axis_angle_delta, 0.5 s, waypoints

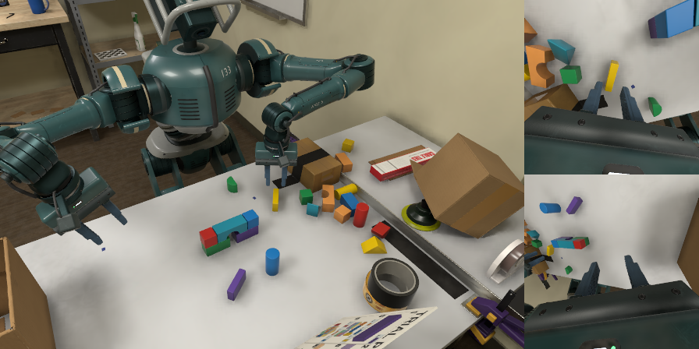R 446 -362 236, -5 32 -95, 16 -93 -32, 46. L 351 88 91, 0 1 -100, -56 -83 -1, 33. Base. Camera 999 -353 744, -67 41 -63, 52 85 0

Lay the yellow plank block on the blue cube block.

right position: 0.0 0.1 0.0; rotation: -0.47 -0.27 0.84 0.3
left position: 0.3 0.0 -6.9; rotation: 0.07 -0.34 -0.94 1.0
base: 0.0 0.0 0.0
